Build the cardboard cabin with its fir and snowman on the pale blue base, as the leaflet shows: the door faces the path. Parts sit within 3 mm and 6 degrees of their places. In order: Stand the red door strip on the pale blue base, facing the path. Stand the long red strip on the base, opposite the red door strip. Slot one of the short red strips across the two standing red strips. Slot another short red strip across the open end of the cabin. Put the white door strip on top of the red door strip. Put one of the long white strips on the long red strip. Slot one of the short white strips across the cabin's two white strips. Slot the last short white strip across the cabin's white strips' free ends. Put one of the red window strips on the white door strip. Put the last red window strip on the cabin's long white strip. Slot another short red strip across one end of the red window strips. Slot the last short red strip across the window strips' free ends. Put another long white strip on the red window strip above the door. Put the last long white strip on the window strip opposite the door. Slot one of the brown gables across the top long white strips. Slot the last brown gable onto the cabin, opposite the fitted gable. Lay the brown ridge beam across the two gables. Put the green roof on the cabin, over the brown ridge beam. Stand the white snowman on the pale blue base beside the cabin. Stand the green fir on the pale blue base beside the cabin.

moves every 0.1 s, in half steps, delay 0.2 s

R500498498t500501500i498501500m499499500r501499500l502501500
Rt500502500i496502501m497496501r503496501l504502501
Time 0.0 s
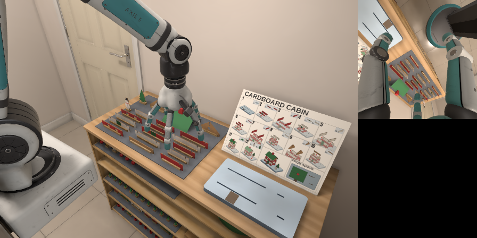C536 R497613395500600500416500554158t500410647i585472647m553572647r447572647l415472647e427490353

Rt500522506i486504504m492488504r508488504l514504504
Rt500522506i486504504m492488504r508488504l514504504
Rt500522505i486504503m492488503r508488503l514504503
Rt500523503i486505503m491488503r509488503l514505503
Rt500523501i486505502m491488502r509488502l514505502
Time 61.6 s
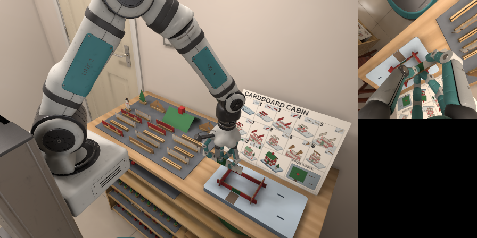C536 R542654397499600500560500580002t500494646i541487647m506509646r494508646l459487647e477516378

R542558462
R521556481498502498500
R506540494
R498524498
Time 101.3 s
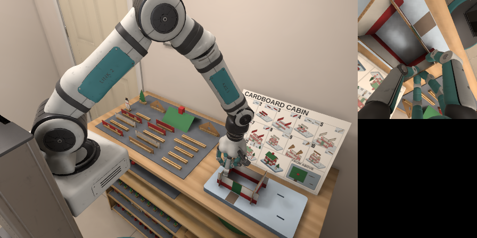C536 R547671408497600503422496562002t500494645i541487647m507508645r494508645l459487647e489528385

Rm504505500r496505500
Rt500494501m504505500r496505500
Rt500497502m502503501r497503501
Rt500499502r499502501
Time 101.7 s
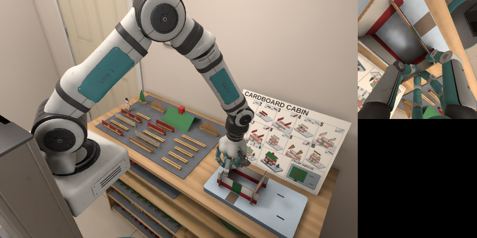C536 R547671407497600503422496562014t500486644i541487647m510512645r491513645l459487647e489528385

Rt500500502
Rt500500501m499500501r501500501
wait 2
R498480500
R496460502500502500500
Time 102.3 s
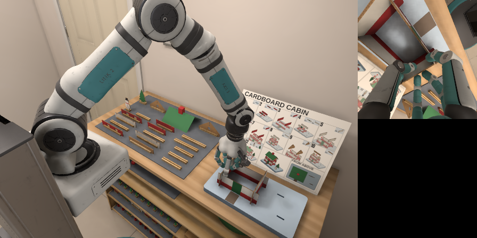C536 R547671407497600503422496562019t500484646i541487647m511515647r489515646l459487647e489528385

R481446515500508500500
R464446530500516500500
R441462551500522500500
R424482568498528502500
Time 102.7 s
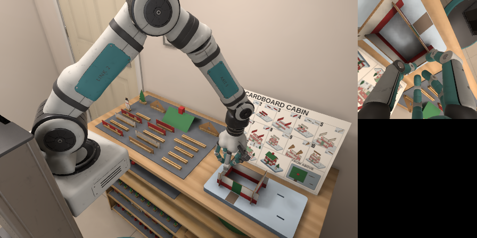C536 R544662410498600503425496566019t500484646i541487647m511515647r490515647l459487647e482521385

R418498576498530502500
R418506576500530500500
R418508574500530500500
R418508572500530502500
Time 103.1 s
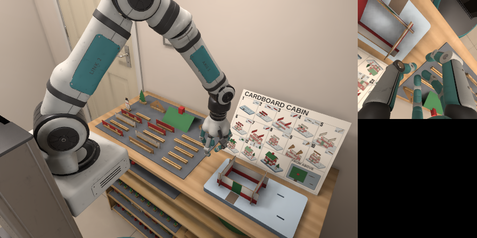C536 R528659425498600502440497580019t500484646i541487647m511515647r490515647l459487647e473517392

R418508574500530502500
R418508574500530500500
R418506574500530500500
R418506574500530502500
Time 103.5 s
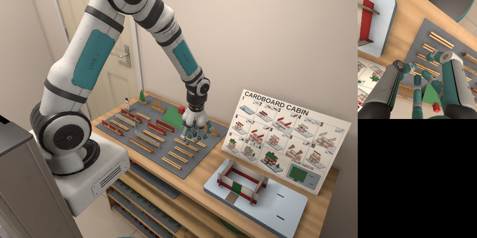C536 R510661442499600501460498592019t500484646i541487647m511515647r490515647l459487647e465517400

R418508574500532502500
R420508574500532502500
R420508574500530502500
R420508574500530500500
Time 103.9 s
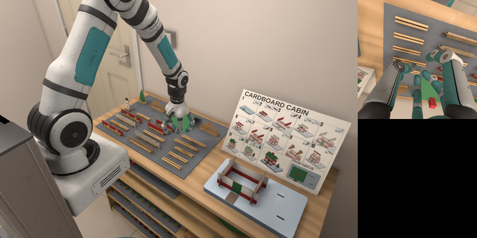C536 R492663458499600501483499599019t500484646i541487647m511515647r490515647l459487647e457518410

R420508574502530500500
R420508574502530502500
R420508574500530502500
R420508572500530502500
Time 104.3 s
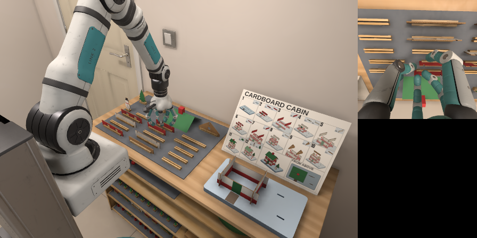C536 R474665475499600501506500600019t500484646i541487647m511515647r490515647l459487647e449522419

R420508572500530502500
R420508572500530500500
R420508574500530500500
R420508574500530502500
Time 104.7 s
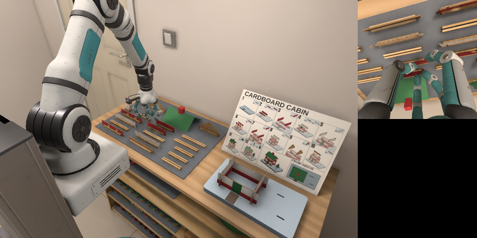C536 R456668492499600499529501596019t500484646i541487647m511515647r490515647l459487647e440528428

R422514572500530502500
R426524568502530500500
R441532551502526500500
R462536532500518502500
